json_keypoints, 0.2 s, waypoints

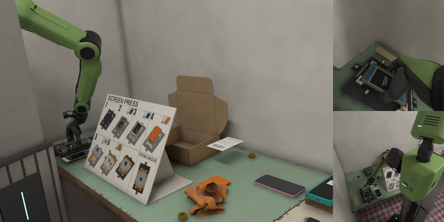R 171 -474 26, 0 4 -100, 96 -28 -1, 63, tips 16 7 124, 24 85 125, 6 85 124, -10 43 55. Base. Camera -1054 462 528, 58 -78 -26, -81 -57 -10
{"arm": {"points": [171.7, -479.1, 146.4, 131.5, -462.0, 27.1, 211.4, -485.5, 25.9], "thumb": [15.8, 6.5, 124.4], "index": [23.9, 85.0, 125.4], "middle": [6.1, 84.7, 124.2], "ring": [-10.1, 42.8, 55.4]}, "base": [0.0, 0.0, 0.000]}

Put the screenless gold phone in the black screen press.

{"arm": {"points": [174.6, -479.6, 144.4, 140.8, -464.4, 25.2, 207.1, -483.9, 24.0], "thumb": [16.0, 19.6, 124.1], "index": [23.5, 78.2, 125.3], "middle": [6.1, 79.7, 125.2], "ring": [-10.1, 42.8, 55.3]}}
